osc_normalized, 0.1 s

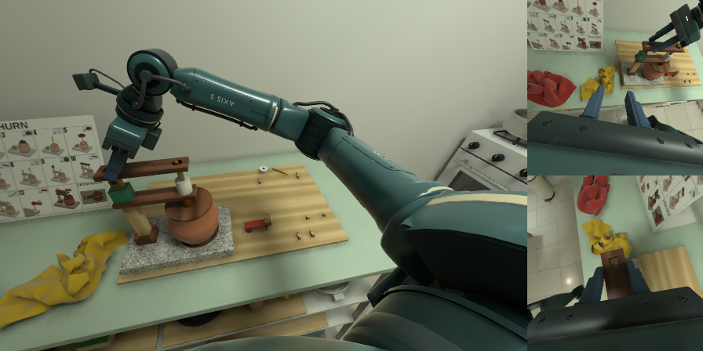R 538 24 275, 21 56 -80, 93 -36 0, 39. L 400 279 390, 57 -41 -71, -58 -81 0, 36. Base. Head -32 39. Camera 102 -46 518, 66 -42 -63, -54 -84 0

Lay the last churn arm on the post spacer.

[-0.002, -0.002, -0.061, 0.000, 0.000, 0.000, 0.98, 0.000, 0.000, 0.000, 0.000, 0.000, 0.000, 0.35, 0.000, 0.000, 0.000, 0.000, 0.000]
